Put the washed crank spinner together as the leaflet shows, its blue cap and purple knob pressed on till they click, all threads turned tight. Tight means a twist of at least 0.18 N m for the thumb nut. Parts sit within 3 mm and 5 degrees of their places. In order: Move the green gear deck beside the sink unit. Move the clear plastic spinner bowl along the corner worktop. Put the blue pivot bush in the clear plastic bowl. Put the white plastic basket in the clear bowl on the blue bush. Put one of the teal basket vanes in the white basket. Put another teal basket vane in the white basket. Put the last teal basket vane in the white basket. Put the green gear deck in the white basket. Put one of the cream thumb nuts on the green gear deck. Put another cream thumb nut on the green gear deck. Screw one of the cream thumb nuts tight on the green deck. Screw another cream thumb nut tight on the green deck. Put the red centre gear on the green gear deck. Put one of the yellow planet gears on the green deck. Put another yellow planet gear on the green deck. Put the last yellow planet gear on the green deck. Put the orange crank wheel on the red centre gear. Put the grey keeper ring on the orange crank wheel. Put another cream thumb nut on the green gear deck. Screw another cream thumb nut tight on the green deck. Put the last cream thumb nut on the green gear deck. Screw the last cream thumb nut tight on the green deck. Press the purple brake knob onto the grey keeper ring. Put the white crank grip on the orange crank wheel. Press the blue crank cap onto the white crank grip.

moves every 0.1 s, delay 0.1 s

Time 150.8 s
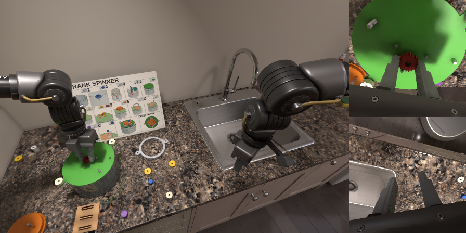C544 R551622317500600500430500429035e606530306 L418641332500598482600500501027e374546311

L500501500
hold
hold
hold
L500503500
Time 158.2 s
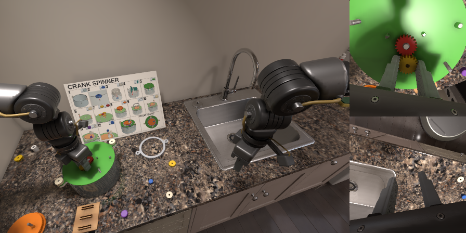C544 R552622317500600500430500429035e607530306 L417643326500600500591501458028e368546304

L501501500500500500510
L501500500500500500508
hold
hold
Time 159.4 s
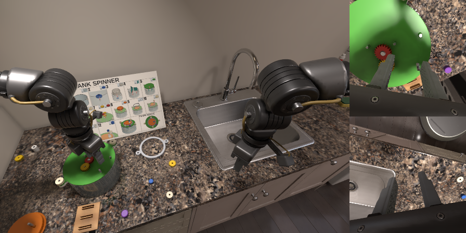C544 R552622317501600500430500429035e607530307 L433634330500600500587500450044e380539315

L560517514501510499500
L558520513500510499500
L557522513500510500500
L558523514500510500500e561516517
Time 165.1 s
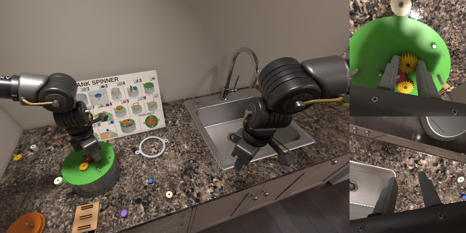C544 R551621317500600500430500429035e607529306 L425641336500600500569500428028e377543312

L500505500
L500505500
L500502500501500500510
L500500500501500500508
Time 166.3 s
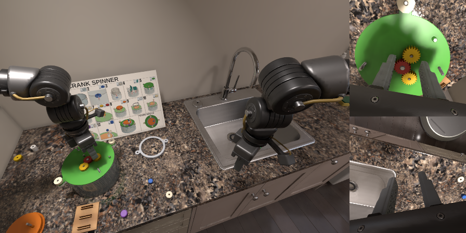C544 R551621317500600500430500429035e606529306 L421634336499600499567500426044e374539309

L439493508494510507500
L436506509494510508500
L437514509495510508500
L437517509496511508500
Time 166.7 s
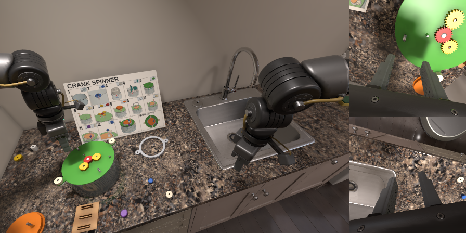C544 R551621317500600500430500429035e607529306 L397629339489599492556500417044e369536303

L436517509496511509500e497507499
L436516509496511509500e500506502
L436515510497511510500e501507503
L436516510497511510500e499514502
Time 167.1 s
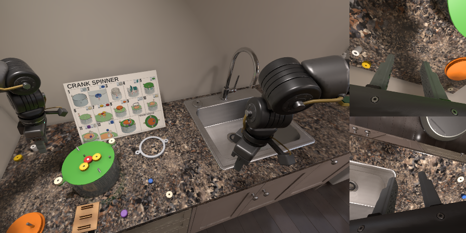C544 R551621317500600500430500429035e607529306 L371636343477597488543499410044e367540302

L436516511497511510500e498521502
L436517511498511509500e496525500
L436517511498511509500e497527500
L437518510499511510500e499528502
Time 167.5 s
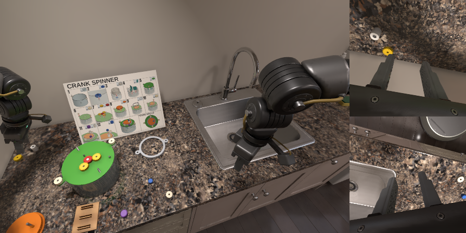C544 R551621317500600500430500429035e607529306 L344642346463592489528499404044e366548303

L442520509499510509500e503529505
L460523507500507507500
L480524505500504504500
L493517503
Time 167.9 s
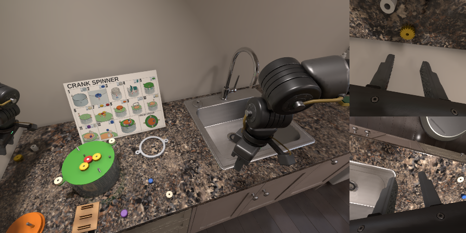C544 R552621317500600500430500429035e607529306 L321650349452587492516499401044e367559305

hold
hold
hold
L500510500
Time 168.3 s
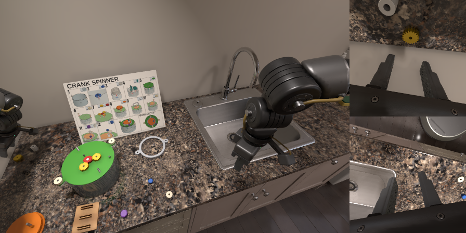C544 R551621317500600500430500429035e607529306 L319655350451587493514500401044e369562306

L500521501
L501527501
L501526502
L500521501
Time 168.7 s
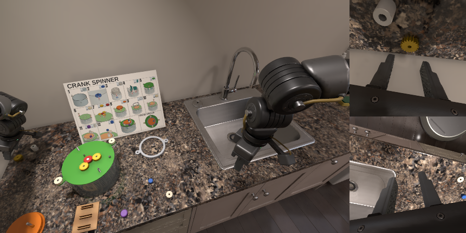C544 R551621317500600500430500429035e607529306 L319662350451587493515500401044e371568308

L500514500
L501507499
hold
hold
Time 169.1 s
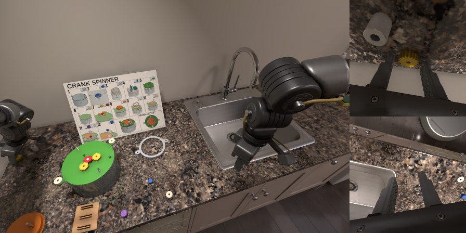C544 R551621317500600500430500429035e607529306 L319669351451587493514500401044e374573309

hold
L500500500500500500460
L500500500500500500460
L500500500500500500460
L500499500500500500472
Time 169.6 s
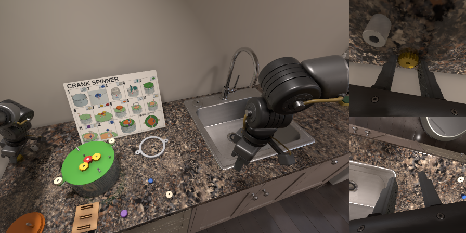C544 R551621317500600500430500429035e607529306 L319669351451587493514500401028e374573309

hold
hold
hold
L508493498500501500500
L518485497500502500500
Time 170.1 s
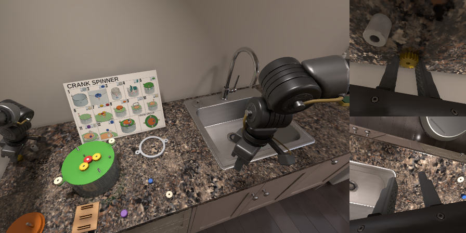C544 R551621317500600500430500429035e607529306 L320668350451587493514500401027e374573309

L534479495500503500500e482474486
L547477492500504500500e483477486
L555475491500505500500
L556475492500505500500
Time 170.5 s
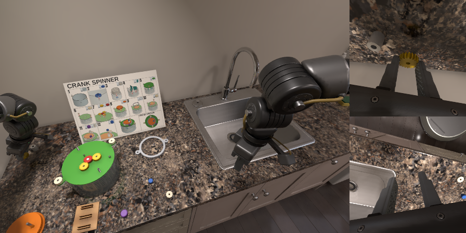C544 R552620317500600500430500429035e607529306 L335660348450587496509501400027e367564304

L556476492499505500500e502482504
Re500499500 L556476491499504500500e508483509
L557476492499504500500e514477513
L556476491499505500500e521473519
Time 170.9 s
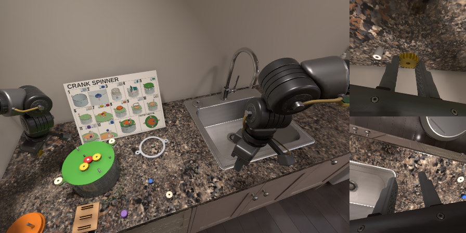C544 R552621317500600500430500429035e607529306 L359649345450587500501501400027e367556304

L557475491499505500500e527468522
L556476490499504500500e534465524
L556477490499504500500e542463525
L557477491499505500500e546465524
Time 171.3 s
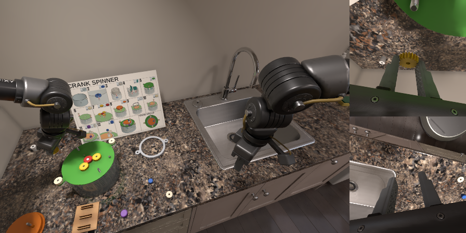C544 R551621317500600500430500429035e607529306 L383639342450587504494501400027e377543312

L556482491499505500500e549470522
L555489491499504500500e550478521
L543501492499503500500
L530510495
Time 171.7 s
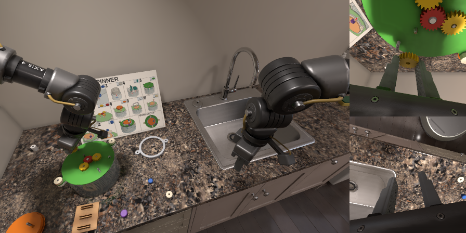C544 R551621317500600500430500429035e606529306 L405633339450586507487500401027e397531322

L515510498500501499500
hold
hold
hold
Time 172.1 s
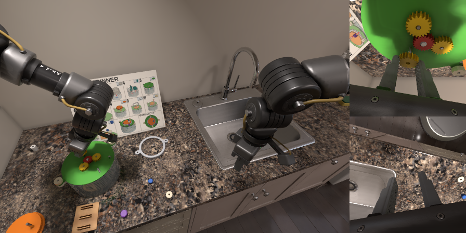C544 R551621317500600500430500429035e607529306 L411636338451587508485500401027e404533326

L500503499
L501507500
L500510500
L500510500
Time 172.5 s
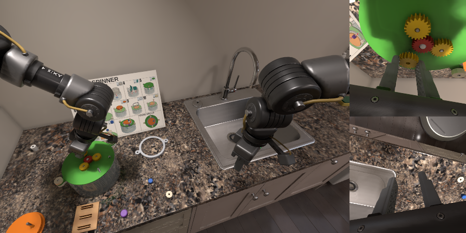C544 R551621317500600500430500429035e606529306 L411637338451587508485500401027e404534326

hold
hold
hold
L500500500
hold
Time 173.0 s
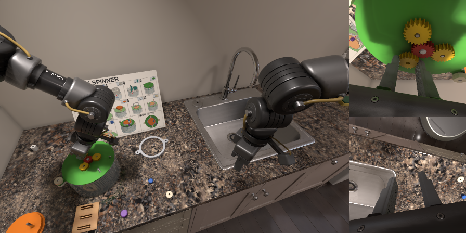C544 R552621317500600500430500429035e607529306 L411640338451587508485500401027e405536327

L500502500
L500505499
L500505500
hold
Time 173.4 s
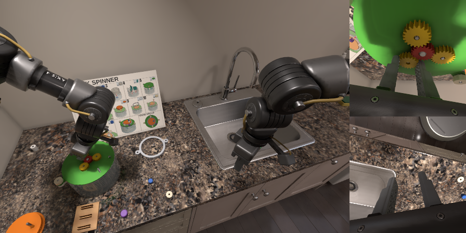C544 R551621317500600500430500429035e607529306 L411641338451587508485500401027e405537327

L501500500500500500510
L501500499500500500509
hold
hold
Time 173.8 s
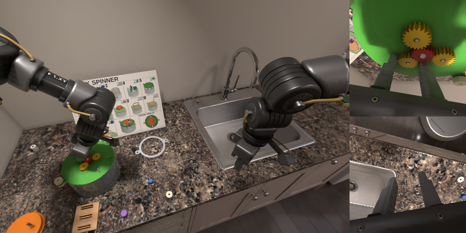C544 R551621317500600500430500429035e607529306 L411641338451587508485500401036e405537327

R495502506500501500491 L500493500
R486506516 L501482499
R475511528500503500500 L514476495500500498500
R465515540500504500500 L533477487499500495500e522471498
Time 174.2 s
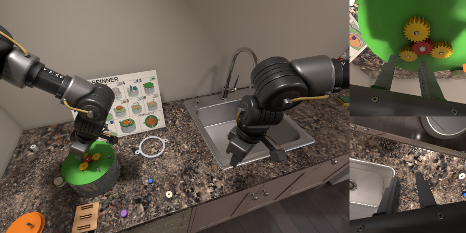C544 R547622322500600500429500430026e603530308 L412636337451587508485501401036e404535327

R459518548500505500500 L549481481498500493500e534469500
R458519551501505500500 L557484478498500493500
R463518546501504500500 L560488477498500492500
R470514536501503501500 L559491477498500491500
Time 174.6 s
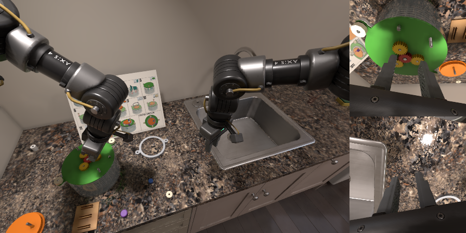C544 R531630341501600499424500435026e584537316 L433628329460591507485501401036e416524326

R480508523501502501500 L559492476498500491500
R491503510 L560492476498500491500e535491500
L561492476498500491500
L562491476498500491500
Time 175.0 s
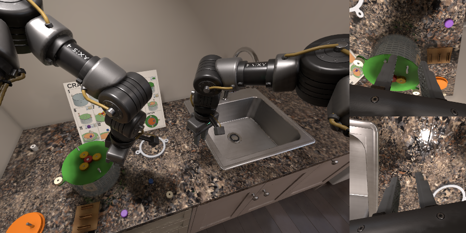C544 R524633349500600499423500437026e572541318 L458625320472596505485500401036e430520327

L560491477498500491500
L559492477499499491500
L558492477499500491500e536495494
L559492477498500491500e534500495
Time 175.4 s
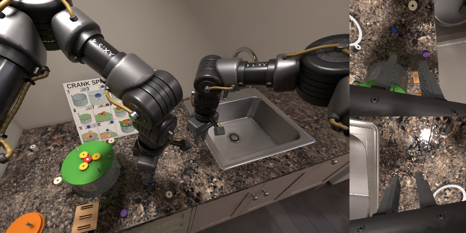C544 R524633349500600500423500437026e572541318 L483621311484599503485501401036e445518326

L559491477498500491500e531504496
L559491477498500491500
L549496481499500492500
L533506487499500495500
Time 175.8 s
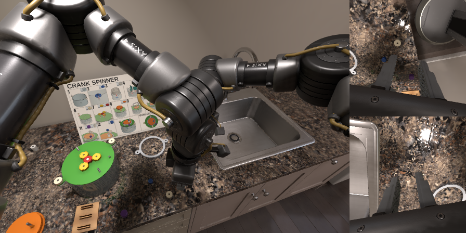C544 R524633349500600500423500437026e572541318 L507618302496600501485500401036e459519324

L518509493499500497500
L506505498500500498500
hold
hold
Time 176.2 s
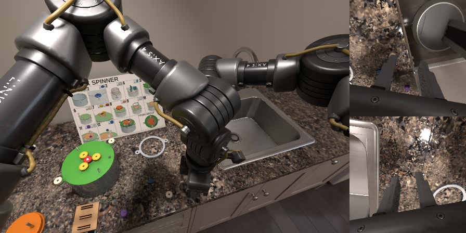C544 R524633349500600500423500437026e572541318 L514620299500600500485500401036e466522323

L500500499
hold
hold
R501500500
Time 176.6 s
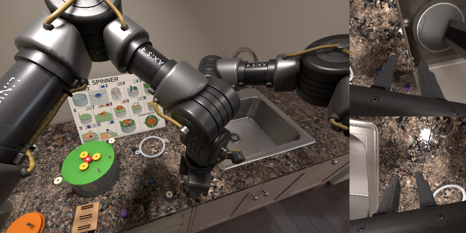C544 R524633349500600500423500437026e572541318 L514620299500600500485500401036e466522323

L500501500
hold
R500500500
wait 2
B500500504
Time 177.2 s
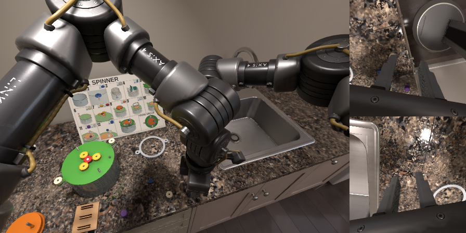C544 R524633349500600500423500437026e572541318 L515621299500600500485500401036e466522323

B500500512
B500500521
R498500500 B500500529
B500500537
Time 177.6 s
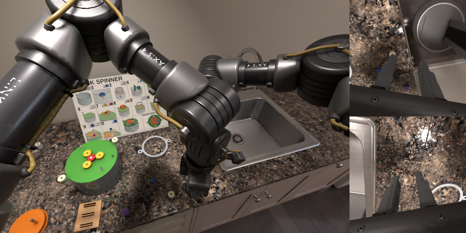C544 R524633349500600500423500437026e571542318 L514621299500600500485500401036e466522323

B500500544
B500500551
R499499500 L499499500 B500500558
B500500563
